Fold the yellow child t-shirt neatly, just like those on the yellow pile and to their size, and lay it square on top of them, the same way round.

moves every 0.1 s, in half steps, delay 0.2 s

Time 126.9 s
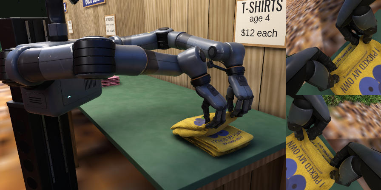C517 R554581441485597520576524440002t512541621i524557624m506561625r487554621e472516387 L578583458486597520469476592002t519460622i525441625m506442625r487447621e523517541

R516524477505500503500 L515524478505500503500
R512522479503500502500 L515522478503500502500
R511518481503500502500 L514518480503500502500
R510514483e500504500 L510514483
R509512484502500501500e502498504 L509510484
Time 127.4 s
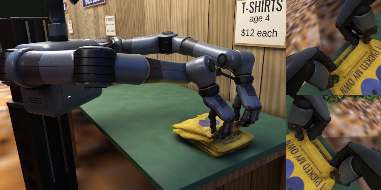C517 R558587435483596524576528441002t512541621i524557624m506561625r487554621e472521386 L582589453483596524470471591002t519460622i525441625m506442625r487447621e526521530

R508508486e500502500 L509510489500500500500
R506506490 L508506491
R505506491 L506504490
R504504493 L504504493
hold
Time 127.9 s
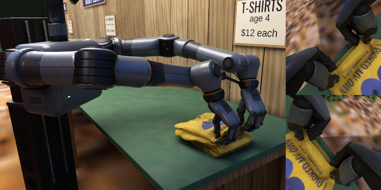C517 R560590432482595525575530442002t512541622i524557624m506561625r487554621e472522386 L584592449483595525470471591002t519460622i525441625m506442625r487447621e527524523

R500500500
hold
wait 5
R502500497 L502500497
R503500495 L504500493
R504500493 L505500491
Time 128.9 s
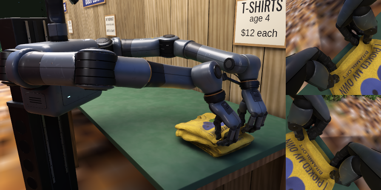C517 R561590431482595525576529441002t512541622i524557624m506561625r487554621e472522386 L585592448483595525470471591002t519460622i525441625m506442625r487447621e527524522

R502500492 L506500494
R502500492 L504500493
R504500493 L504500493
R503500495t507516494i499490496m500492497r500501500 L504500493t500484493i499513495m500506497r500498500
R502500497t505503499i500497498m500496498r500505500 L503500495t499496499i500505498m500502499r500495500
